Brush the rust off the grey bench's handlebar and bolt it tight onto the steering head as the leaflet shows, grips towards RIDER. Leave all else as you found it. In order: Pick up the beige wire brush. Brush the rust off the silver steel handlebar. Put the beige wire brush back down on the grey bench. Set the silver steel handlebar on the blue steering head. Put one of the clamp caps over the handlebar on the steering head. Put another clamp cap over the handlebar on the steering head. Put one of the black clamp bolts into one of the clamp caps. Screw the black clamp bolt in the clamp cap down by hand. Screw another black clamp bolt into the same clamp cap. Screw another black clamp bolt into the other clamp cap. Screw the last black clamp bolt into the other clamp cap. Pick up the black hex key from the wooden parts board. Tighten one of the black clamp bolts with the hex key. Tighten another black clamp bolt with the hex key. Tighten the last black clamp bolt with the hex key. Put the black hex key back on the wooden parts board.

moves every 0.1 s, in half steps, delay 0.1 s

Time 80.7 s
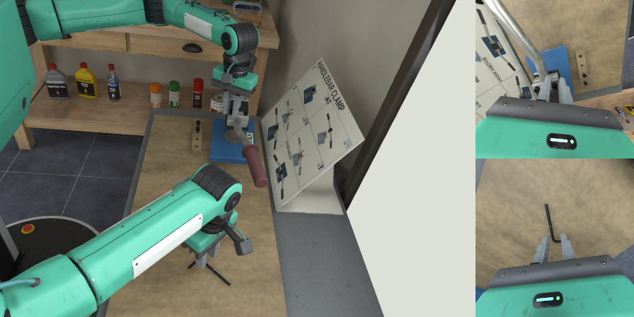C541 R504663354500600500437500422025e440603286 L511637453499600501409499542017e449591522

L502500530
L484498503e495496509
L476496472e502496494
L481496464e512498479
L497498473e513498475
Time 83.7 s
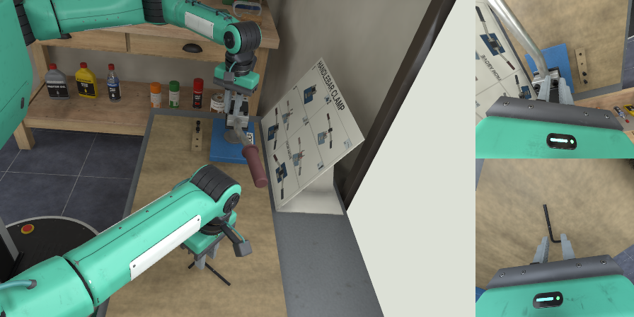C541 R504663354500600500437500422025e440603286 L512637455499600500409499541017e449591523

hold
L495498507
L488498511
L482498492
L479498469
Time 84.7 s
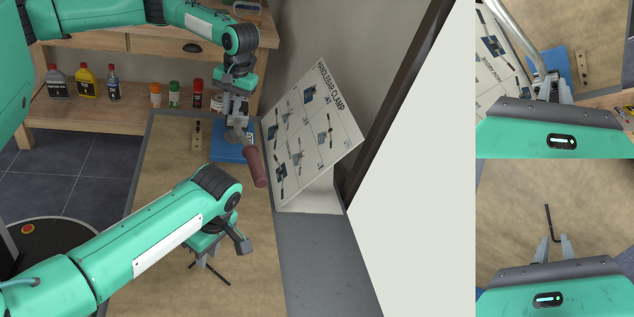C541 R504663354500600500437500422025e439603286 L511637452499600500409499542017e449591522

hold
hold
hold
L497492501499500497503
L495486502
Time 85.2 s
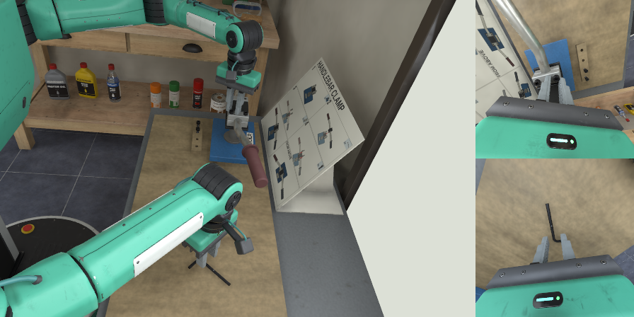C541 R504663354500600500437500422025e440603286 L513637456499600501409499542017e449591523

L496474501
L489466502501500498500e498480499
L462470517501508498500e482482528
L433484534500518500504
L420514542500524500500
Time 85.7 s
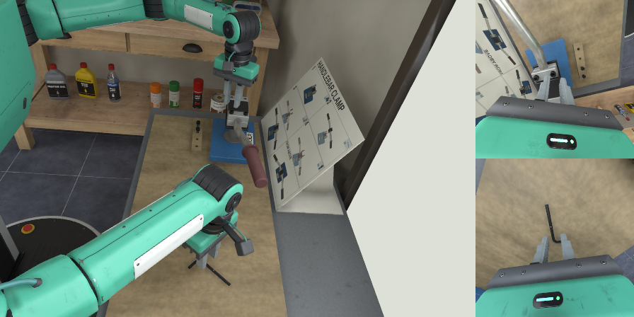C541 R504663354500600500437500422025e440603286 L508631459500600500411500545024e445588530

L420546542499524502500
L432572536499524502500
L444584527499524502500e468542544
L459586520500524500500e477536528
L472576514500520500500
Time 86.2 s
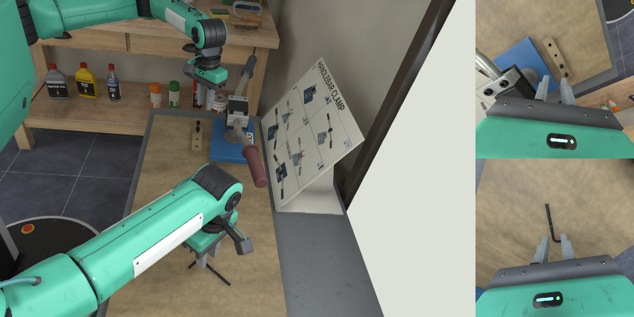C541 R504663354500600500437500422025e440603286 L490647468500600500423500564024e435597544

L485554507500512500500
L495530502
L498512499
hold
hold
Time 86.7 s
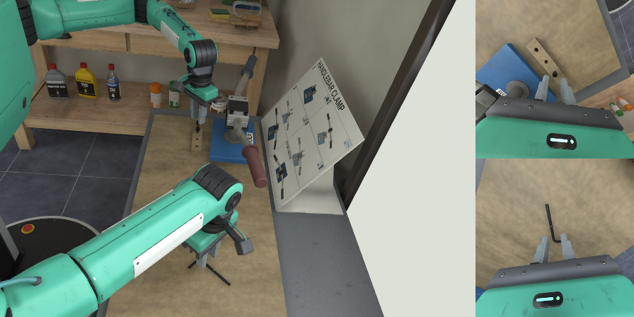C541 R504663354500600500437500422025e440603286 L487658469501600500429500570024e433601546

hold
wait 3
L499520502
L501540504501500503500
L501544504
L499532502500500500500
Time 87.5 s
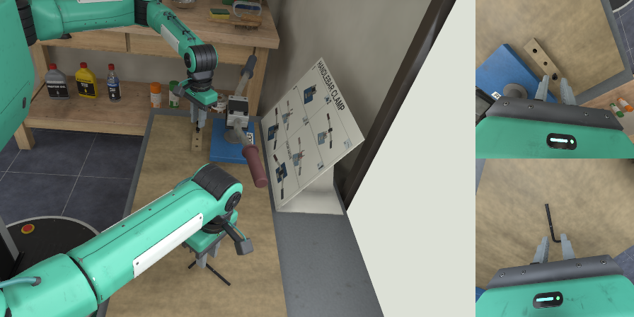C541 R504663354500600500437500422025e440603286 L488663470499600501429499570024e434604545

L497516501
hold
hold
L498498499500500500476
hold
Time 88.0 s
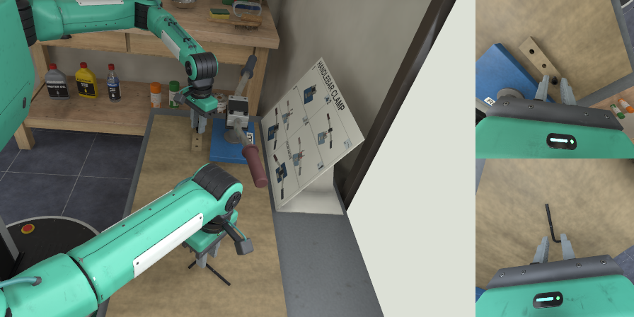C541 R504663354500600500437500422025e440603286 L488667470500600500429499570024e434605545

hold
hold
hold
hold
L497474501
L498446499500498500500
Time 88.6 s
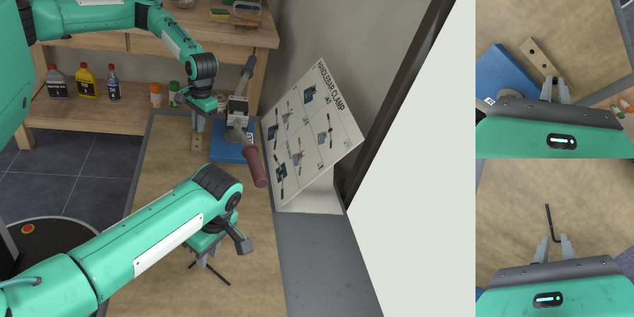C541 R504663354500600500437500422025e440603286 L488665470499600500429499570012e434605545

L502426501500492500500e506466496
Re503500503 L508418501500484500500e506460494
L516412503500474500500e507458492
L524414504500468500500
L534416506500466500500
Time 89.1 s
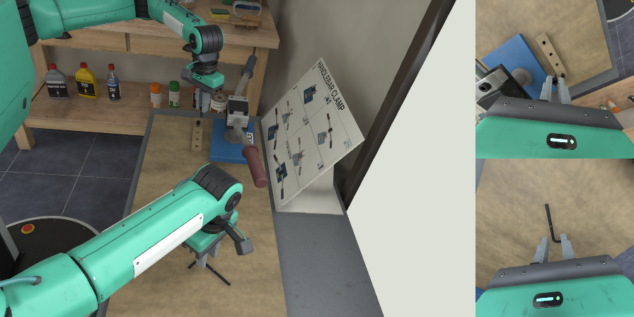C541 R504663354500600500437500422025e440603286 L492643470499600500417500555012e435594544

L544420507501466498500
L554426508501466498500
L561434508501468498500
L570448512501468498500
L578464514501466498500e532476450
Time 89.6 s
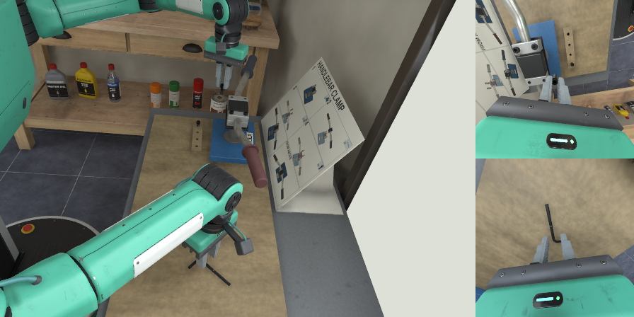C541 R504663354500600500437500422025e440603286 L508625473500600500404500527012e441586535

L574490513499468497500e528486455
L562512511499472497500
L533522507501484498500
L509520503
L497512501
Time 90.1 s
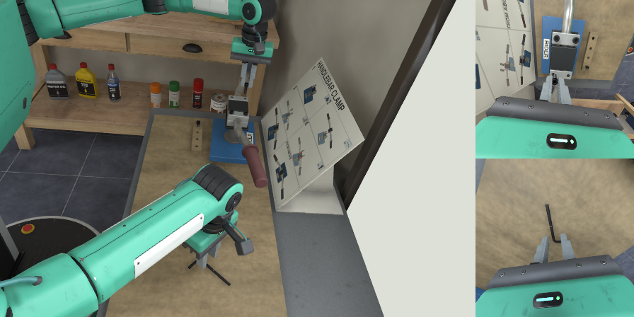C541 R504663354500600500437500422025e440603286 L521627475500600500400500507012e445586528

hold
hold
hold
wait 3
L501506509
L505512517
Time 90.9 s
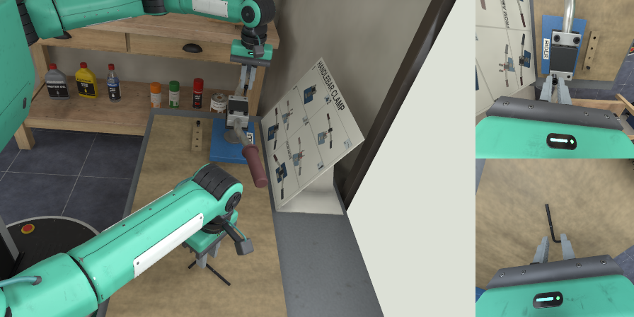C541 R504663354500600500437500422025e440603286 L521628475500600501400500508012e445586528

L504514514
L500512506
L497512501
L498514499
hold
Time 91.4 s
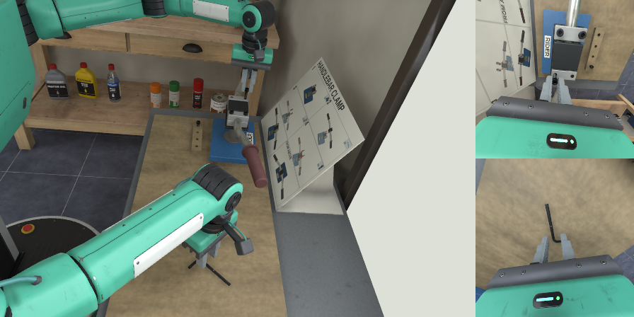C541 R504663354500600500437500422025e440603286 L522632477500600500400500507012e445588529

hold
hold
L496506501
L496516501
L497520501
L500516500
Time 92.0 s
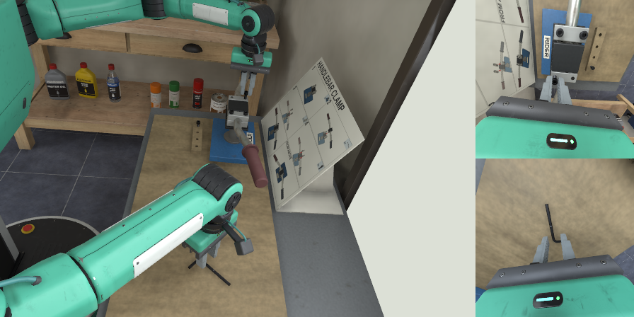C541 R504663354500600500437500422025e440603286 L522635477500600501400500508012e445590530

L498510499
hold
hold
L500500500500500500510
L500500500500500500504
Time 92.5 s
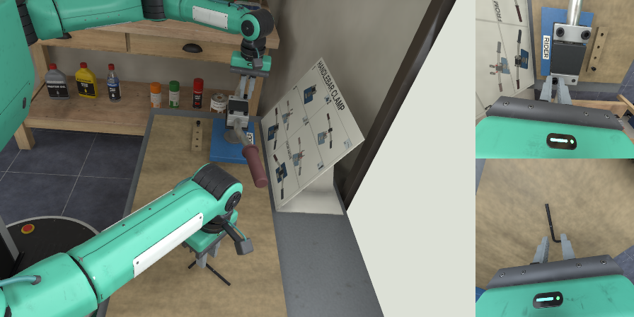C541 R504663354500600500437500422025e440603286 L522637477500600501400500508013e445591529

hold
hold
L496498505
L494500511
L491502501
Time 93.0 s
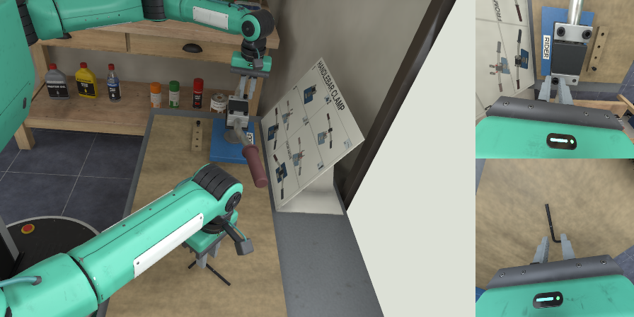C541 R504663354500600500437500422025e440603286 L522637478500600501400500508016e445591530

L489500482
L495498473
L505498480
L511498506e506496487
L509498535e494496506
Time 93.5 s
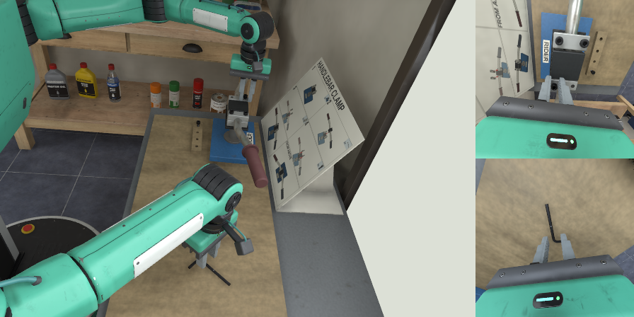C541 R504663354500600500437500422025e440603286 L522638474500600501400499508017e446591528

L502498543
L492498529
L486498497
L486498468
L495498458
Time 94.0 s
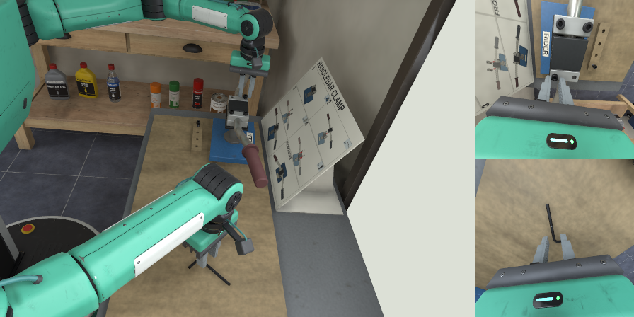C541 R504663354500600500437500422025e440603286 L521638477500600501400500507017e445591530

L505498474
L511496506
L509498535
L502498543
L492500529
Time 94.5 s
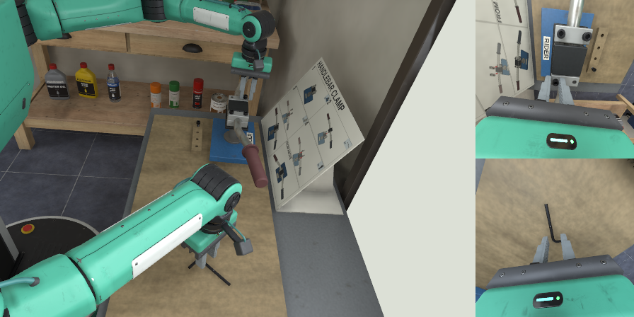C541 R504663354500600500437500422025e440603286 L522637479499600500400499507016e445591530

L486500497
L487498466e503496491
L495496458
L505496474
L511496506
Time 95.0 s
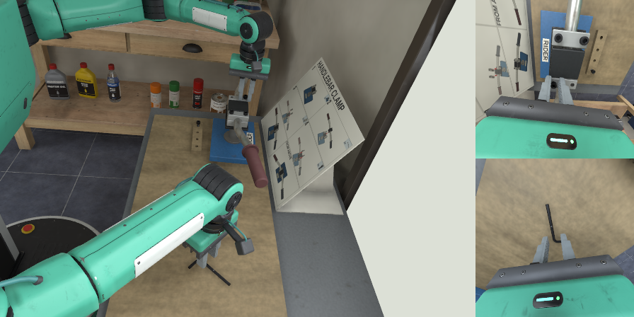C541 R504663354500600500437500422025e440603286 L522637474500600501400500507016e446591528

L509498535
L501498545
L492500529
L486500497
L487498466
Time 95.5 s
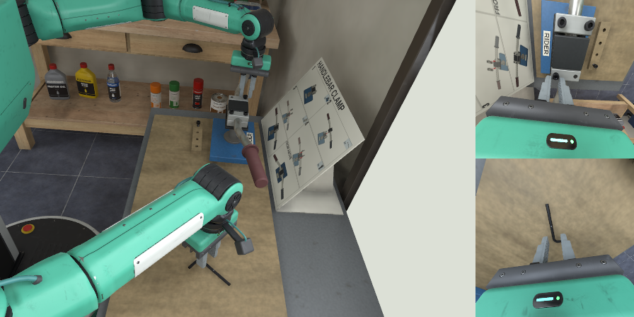C541 R504663354500600500437500422025e440603286 L522638480500600501400500507016e444591531

L495496458
L505496472
L511496504
L509498535e496498505
L501498545e487496519
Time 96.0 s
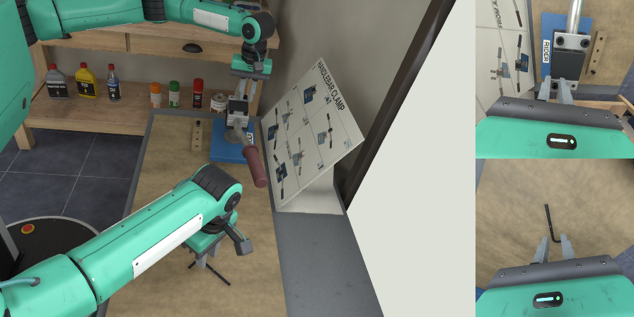C541 R504663354500600500437500422025e440603286 L522637476499600501400499508017e446591529

L491498531
L486500497
L487498466
L495496458
L505496474
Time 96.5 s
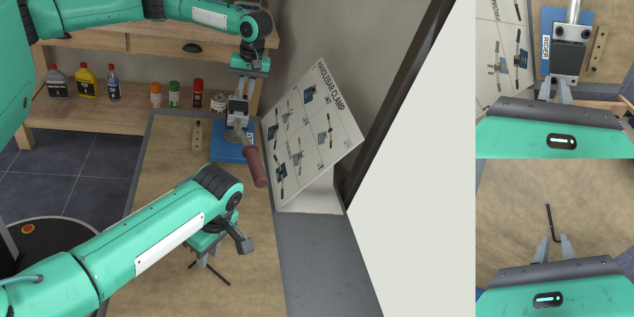C541 R504664354500600500437500422025e440603286 L521638475500600501400500507016e445591529

L511496506
L509500535
L501500545
L492500529
L486500497
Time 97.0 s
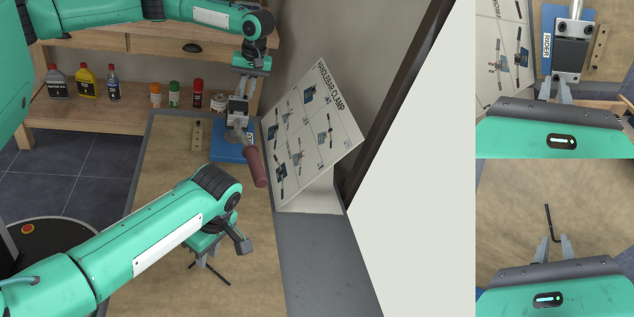C541 R504663354500600500437500422025e440603286 L522638480500600500400499507016e444591531

L486498468e509496486
L495496460e515496476
L505496474e516498474
L511496504
L509498535
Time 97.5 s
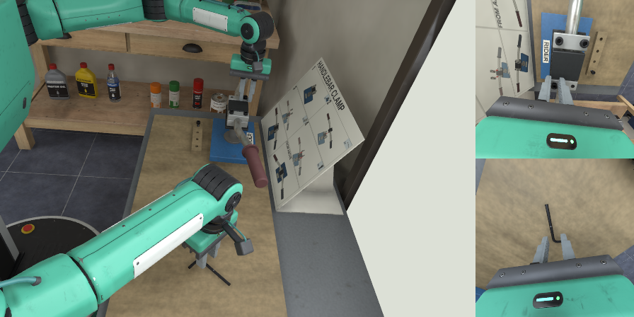C541 R504663354500600500437500422025e440603286 L522637474500600501400500508017e446591528

L501498545
L492500529
L486500497
L487498466
L495496458
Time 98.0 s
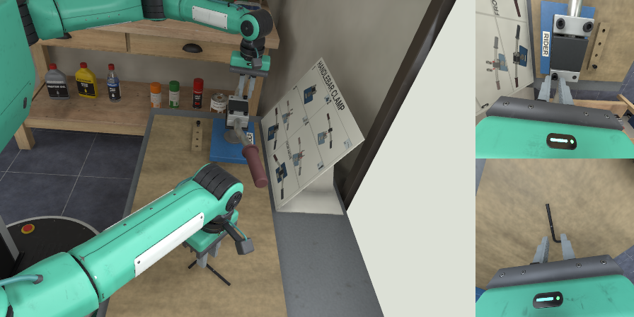C541 R504663354500600500437500422025e440603286 L521638477500600501400500507017e445591530

L505496474
L510496501
L509498529
L506498536
hold
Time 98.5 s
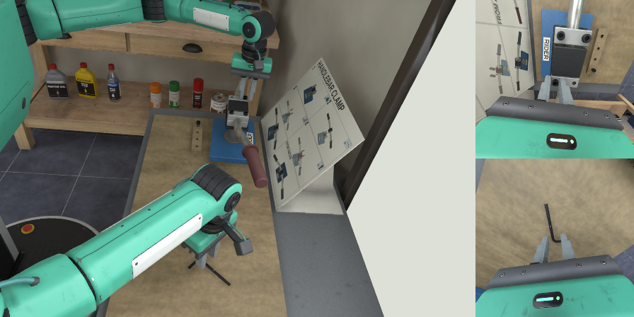C541 R504663354500600500437500422025e440603286 L522637478499600501400499507017e445591529

hold
L504500501
hold
L498500506
L490500509e489496513
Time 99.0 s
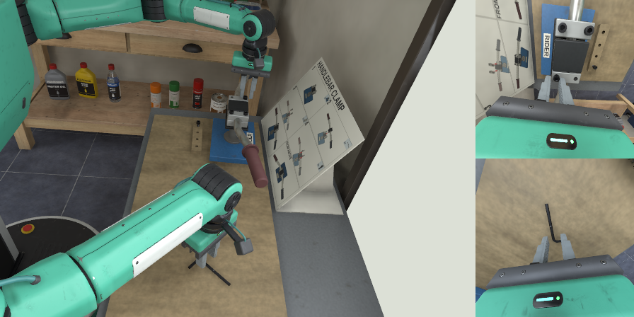C541 R504663354500600500437500422025e440603286 L522637479499600501400499508016e445592530

L485500499
L486496472
L496496463
L505498474
L511498504
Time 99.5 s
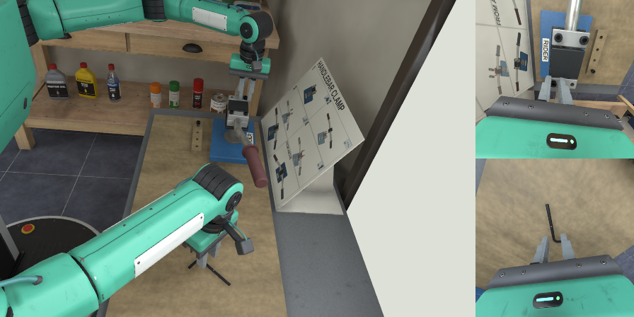C541 R504663354500600500437500422025e440603286 L522637474500600501400500507016e446591528

L509498535
L501498545
L491500531
L485500499
L488498468
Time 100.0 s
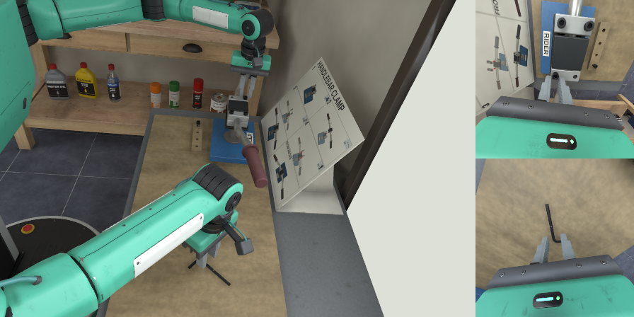C541 R504663355500600500437500422025e440603286 L522638480500600501400500507016e444591531

L496496456e512496477
L504496459e516496472
L508496494
L508500526
L506500536
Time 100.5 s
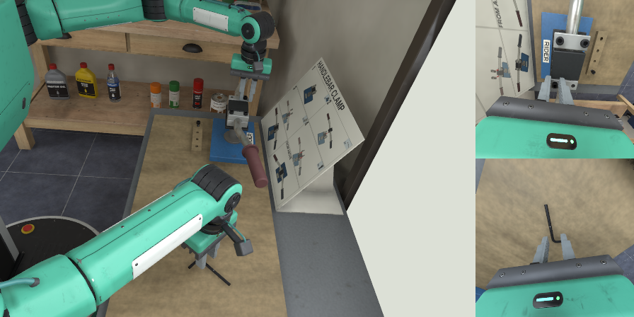C541 R504663354500600500437500422025e440603286 L522637475499600501400499508017e446591528

hold
hold
hold
hold
L499494504499500497503
L495488502
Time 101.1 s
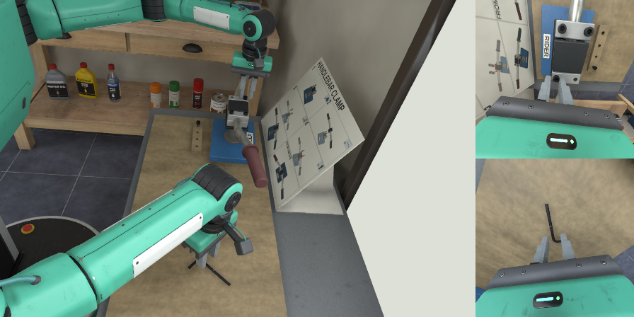C541 R504663354500600500437500422025e440603286 L522637478499600500400499508017e445591530

L495474502
L491464501501502498500
L475462500501514498500
L453468501502526501500
L438480502502532501500e476488532
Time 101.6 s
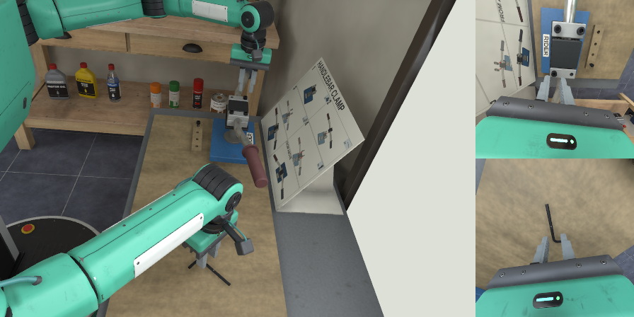C541 R504663354500600500437500422025e440603286 L519630478500600500401500515020e443588533

L432494500500536500504
L430508499499536502500
L435520499499536502500
L439530498499536502500
L443538499500536500500
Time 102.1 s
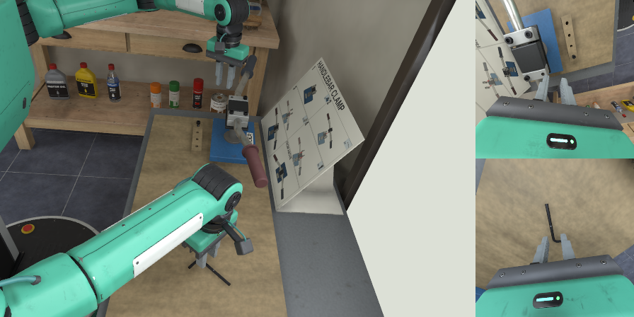C541 R504663354500600500437500422025e440603286 L502631478500600500412500547024e435590544

L449544499500536500500
L453550501499536502500
L460554499499534502500e487520514
L468558500500534500500
L477560498500528500500
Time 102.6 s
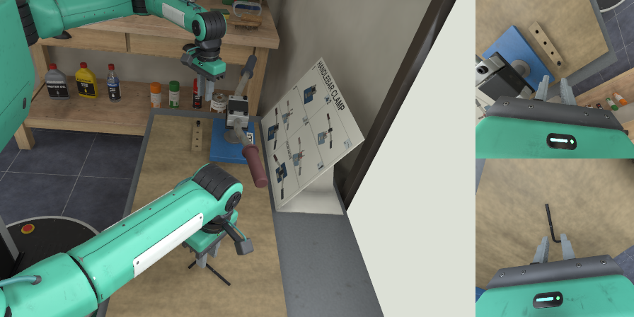C541 R504664354500600500437500422025e440603286 L489645478500600500432500573024e429596550

L485560501500520500500
L493546502
L498528499500502500500
L498512499
hold
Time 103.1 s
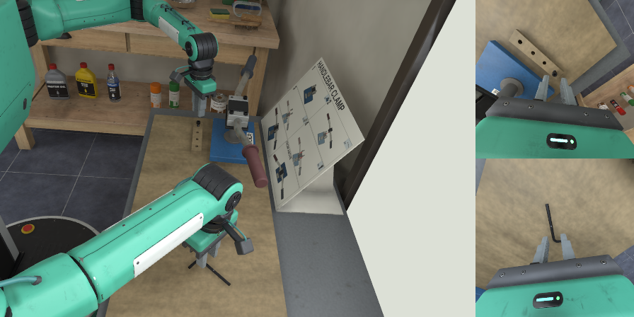C541 R504663354500600500437500422025e440603286 L487658478500600500442500581024e428601551

hold
hold
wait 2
L500520500
L501540503499500502500
L499542502
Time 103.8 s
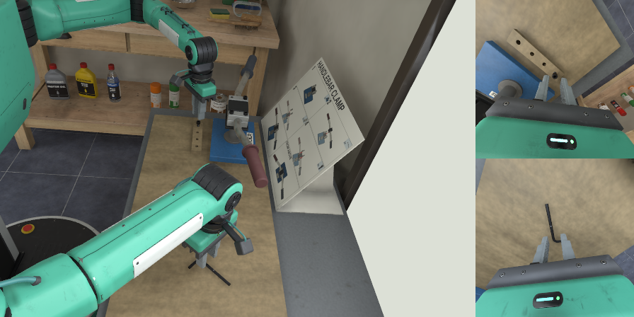C541 R504663354500600500437500422025e440603286 L487662478500600500442500581024e428604551

L499530502
L498516499
L498504499
hold
L497498501500500500476
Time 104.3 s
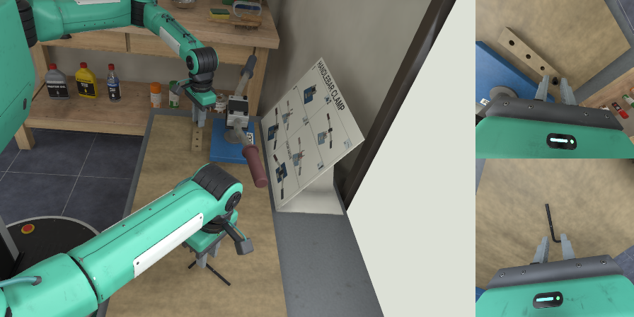C541 R504663354500600500437500422025e440603286 L487667478499600500442500581024e428606551

hold
hold
hold
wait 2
L498474499
L498448499e503476499
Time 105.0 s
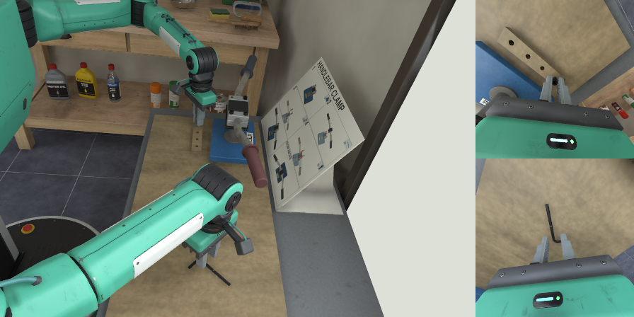C541 R504663354500600500437500422025e440603286 L487665479499600500442500581011e428605551

L501430498500492500500e505464498
L504424499500482500500
L511424498500474500500
L518426496500470500500
L523430495500468500500
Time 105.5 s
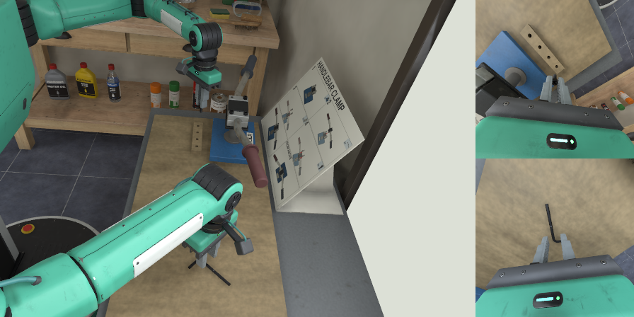C541 R504663354500600500437500422025e440603286 L490645478499600500428500569011e430596549

L527432495501466498500
L534434495501466498500
L539436492500466500500e526468469
L545444492500466500500e530468462
L551452492501466498500e532472458
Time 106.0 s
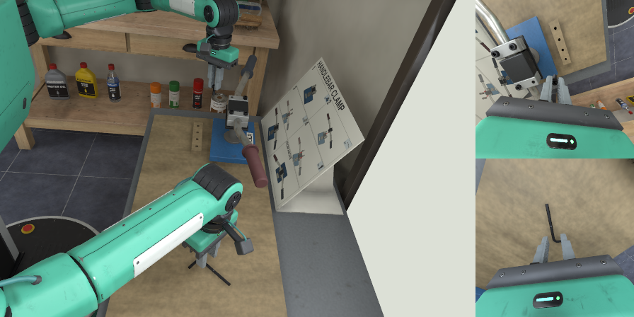C541 R504663354500600500437500422025e440603286 L501628476499600500410500543011e436588542

L551474492501468498500
L548492491501474498500
L529508495501486498500
L509512499
L497508501
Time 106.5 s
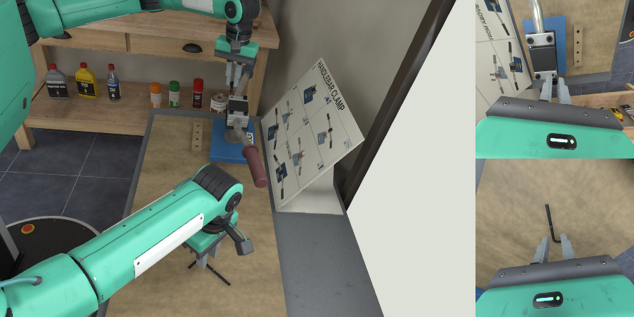C541 R504664354500600500437500422025e440603286 L511627474500600500403500525011e441586535

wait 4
L497498501
hold
hold
L502506507
L505514515
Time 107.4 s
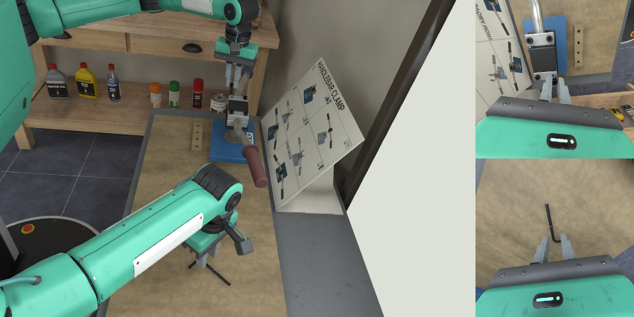C541 R504663354500600500437500422025e440603286 L511627474500600500403500525011e441587535

L504516512
L501512504
L497512501
L498512499
L498508499
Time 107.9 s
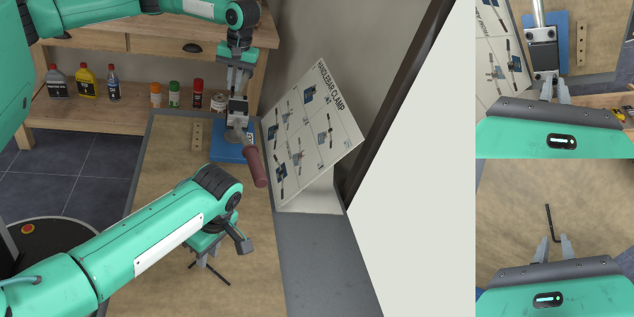C541 R504663354500600500437500422025e440603286 L512632476500600500403500525011e441589536

hold
hold
hold
L497506501
L497516501
L497520501
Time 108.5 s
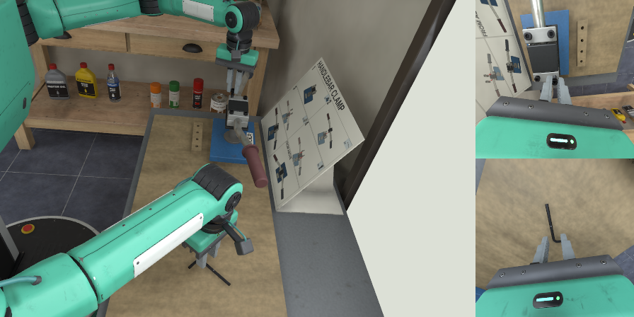C541 R504663354500600500437500422025e440603286 L512634476500600500403500525011e441590536

L497516501
L498510499
hold
hold
L498502499500498500510
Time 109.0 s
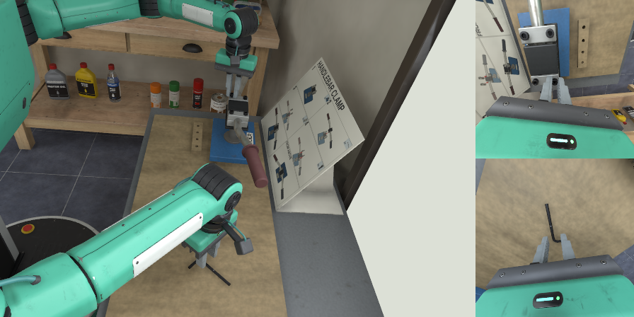C541 R504663354500600500437500422025e440603286 L512637476500600501403500525011e441592536

L498502499500498500504
hold
L497500508
L494500511
L489500494e501494498
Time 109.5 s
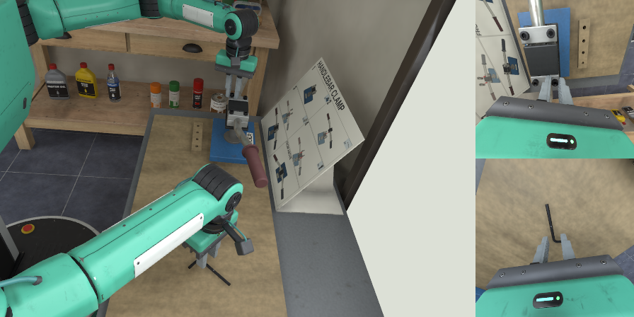C541 R504663354500600500437500422025e440603286 L512637477500600501403500524015e440592537

L487498476
L494498475
L506498487
L513498517
L511498540
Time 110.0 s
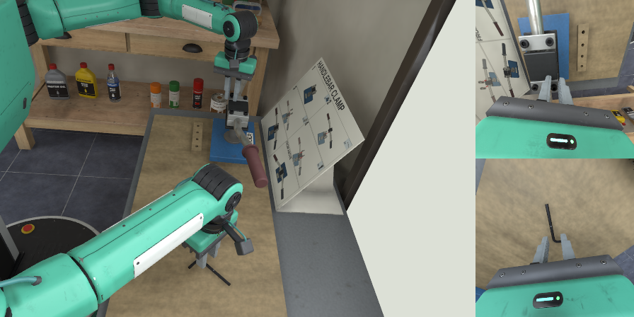C541 R504663354500600500437500422025e440603286 L512638474500600501403500525017e441591535

L503498539
L490498518
L481498483
L482498460
L492496463
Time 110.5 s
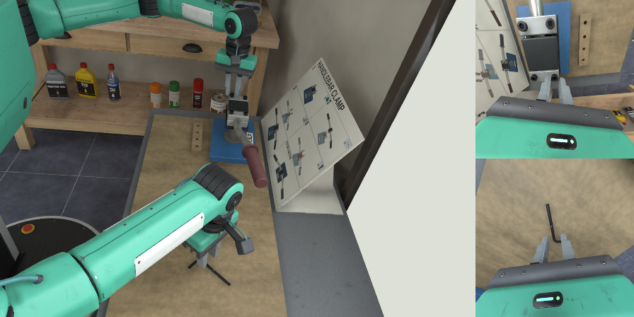C541 R504664354500600500437500422025e440603286 L511638477501600500403501524016e440592537

L505496485499502502500
L514498520
L513500541
L502500537
L488500515e489494513
